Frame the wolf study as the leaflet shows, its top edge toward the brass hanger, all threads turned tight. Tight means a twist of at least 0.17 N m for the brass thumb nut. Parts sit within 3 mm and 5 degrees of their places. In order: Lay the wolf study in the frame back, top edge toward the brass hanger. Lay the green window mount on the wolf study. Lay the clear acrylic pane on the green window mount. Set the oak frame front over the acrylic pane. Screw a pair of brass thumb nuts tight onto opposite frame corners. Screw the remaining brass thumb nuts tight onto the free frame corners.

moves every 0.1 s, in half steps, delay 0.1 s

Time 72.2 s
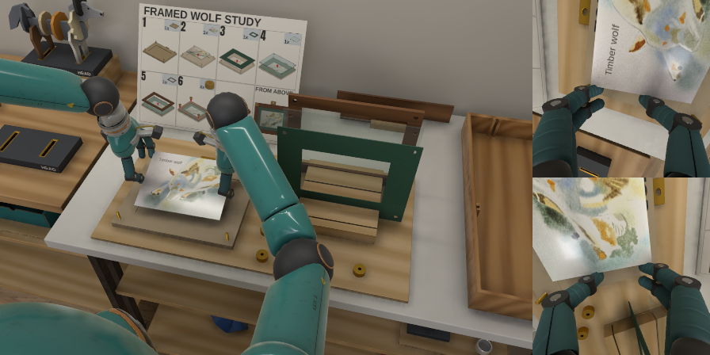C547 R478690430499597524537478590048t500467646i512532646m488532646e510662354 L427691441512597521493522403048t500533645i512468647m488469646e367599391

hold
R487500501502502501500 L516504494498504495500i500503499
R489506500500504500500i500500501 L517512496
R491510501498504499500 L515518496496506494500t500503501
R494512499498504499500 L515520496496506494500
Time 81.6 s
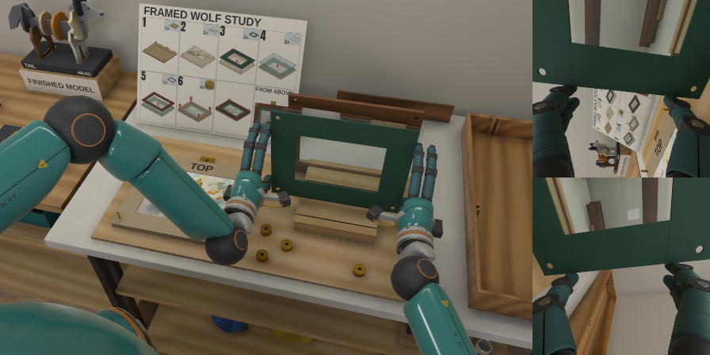C547 R563667408520508598510401506120t500430645i512568646m488568647e565668277 L493669426527507596506599491120t500569645i512432647m488432647e432607376

R405492488468496508500i500499501e526434541 L432492475466502509500
R402496491466496509500t500500501 L431496479463502510500
R399500496463496510500 L430500485463504510500
R399506503463496510500t500501501 L430504492463504510500
R398508509465496511500 L429506498463504510500
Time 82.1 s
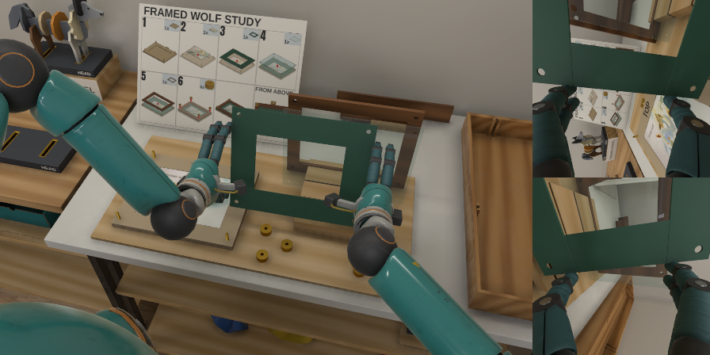C547 R543667405519538590517408536121t500430645i512567647m488568647e572653289 L473669422526538589499592461120t500569645i512432646m488432647e411590383

R399508513464496513500 L429508503461504510500t500501500
R396508514464496513500t500501500i500500499 L429510504461502510500i500503501
R397510517465496511500e455502611 L430510505462502508500
R399512518464496513500 L432510506462504508500e406488497
R401512519464496513500t500501500 L436510507462504508500i500503502e405502499
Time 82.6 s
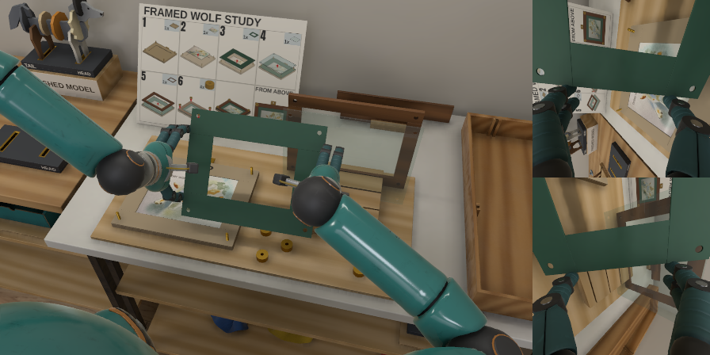C547 R521671407515568572523427564120t500431646i512567647m488568647e564653315 L450672423521567571492573433120t500568646i512431646m488432647e385581384

R406516523466498514500 L441514512462504508500e413514500
R412520528466498514500 L448518519462504508500t500502500i500504502e429526503
R419524533466498514500i500500501 L455524524462504508500e450528505
R423526537466498514500 L460526527462504508500
R425524538466498514500 L461524529463504506500i500504501
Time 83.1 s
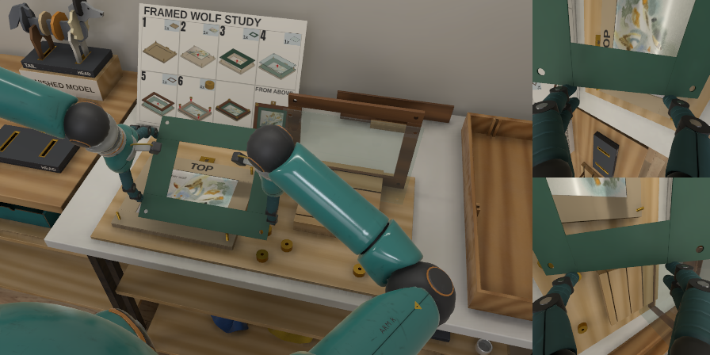C547 R501677412508589545528455585120t500431645i512568646m488568647e548653338 L431678429514589544487546412120t500569646i512431647m488432647e363586385

R429534535466500514500 L464532528461504505500
R436534533467500512500 L471532527463502506500t500502499
R450536526469500513500 L483534519465502507500
R462534518473500512500 L495532513468502504500
R471528512478500510500i500499500 L505528504475502502500i500503500
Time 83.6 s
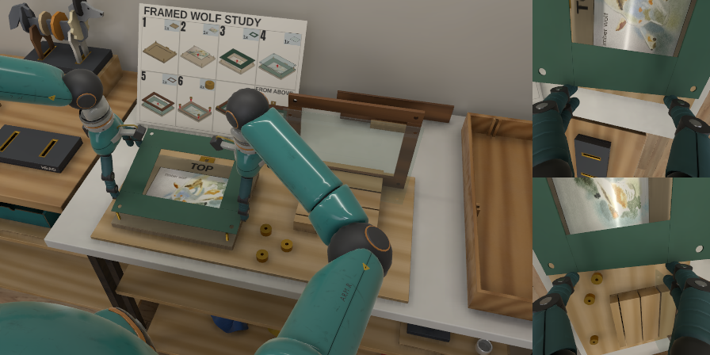C547 R488686420500599513531487594120t500431646i512568647m488568647e529650353 L418687437507599513484514402120t500569646i512432647m488432647e361596389

R478520506486500507500 L510520498482502501500
R483512504493500506500 L515510496489500500500
Lt500501499
Ri500499500 L516498494
hold
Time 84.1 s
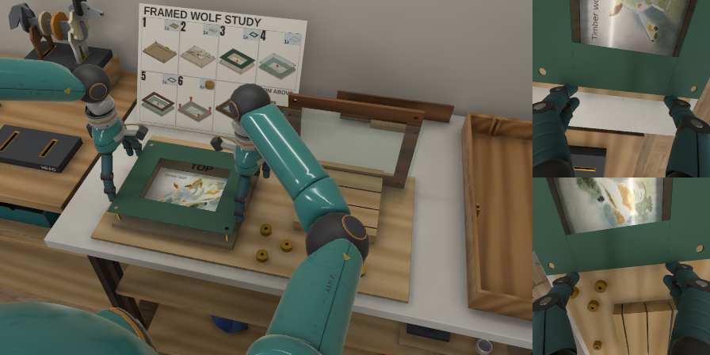C547 R487691421496600500531501595120t500431646i512568647m488568647e522649356 L416692438504600499484500401120t500570645i512433647m488432647e365603392

L516498494i500502501
R484500502 L516500494t500501500
R484502502501500503500t500499500i500499500 L516504494496502498500t500501500i500502501
R485506500499500502500 L516506494494502498500t500500501
R485508500497500503500 L517510492494500498500i500502501
R484510502 L515512491
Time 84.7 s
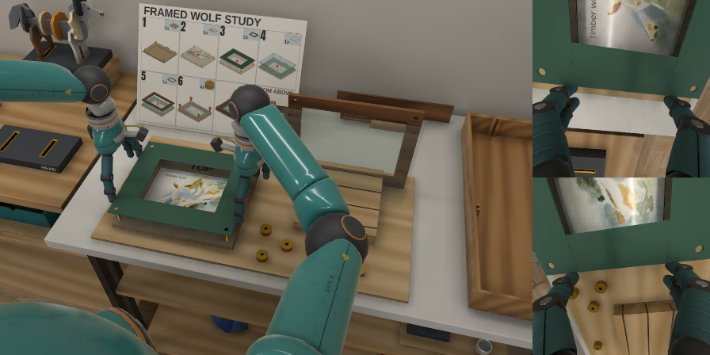C547 R486692421496600499532502595120t500431646i512568647m488568647e522649356 L416693438504600498483499401120t500569645i512432647m488432647e365604392

R484512502i500499500 L516512494t500500499i500502500
R486516503 L515512496i500502500
R486516503 L515514496
R488516502t500500499 L513514495
R491516501 L510514496t500501500
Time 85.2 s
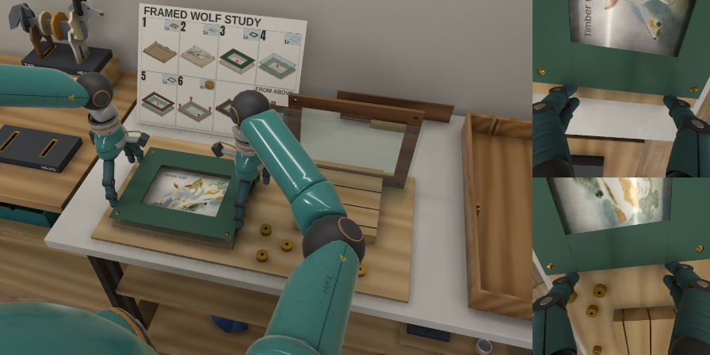C547 R486696420496600498532504595120t500431646i512568646m488568647e521651356 L416698437504600497484497401119t500569645i512432646m488432647e366606393

R493514501 L508512497
R493512501 L505512498
R496508500 L505508498498500499500
L505504498i500501501
R495502502t500500501
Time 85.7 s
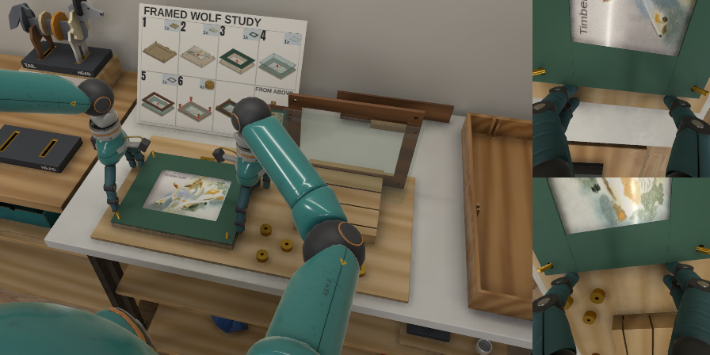C547 R487699420495600498532503595120t500431645i512568646m488568647e521652355 L416701437505600496484497401120t500569645i512433646m488432647e366609393

hold
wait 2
R498500499t500497500i500502501m500502500 L503498499t500503500i500498500m500497500
R501498498t500496500 L498496499i500497500
R505490498i500503501 L494488499t500503500
R510476498i500502500 L491474501i500498500e493480495
